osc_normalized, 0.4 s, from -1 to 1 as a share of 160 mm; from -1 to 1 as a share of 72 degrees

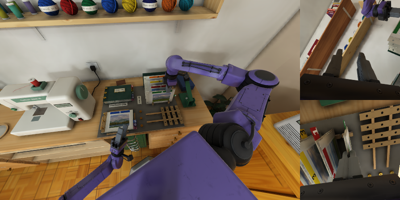R 439 -380 911, 0 1 -100, -91 41 0, 4. L 351 -16 903, 42 -57 71, 42 -57 -70, 36. Base. Head -31 54. Camera 113 -38 1424, 50 -31 -81, -52 -85 0

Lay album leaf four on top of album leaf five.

[0.012, 0.072, 0.250, 0.006, 0.011, -0.006, 1.00, 0.000, -0.002, 0.000, 0.000, 0.000, 0.000, 0.24, 0.000, 0.000, 0.000, 0.000, 0.000]
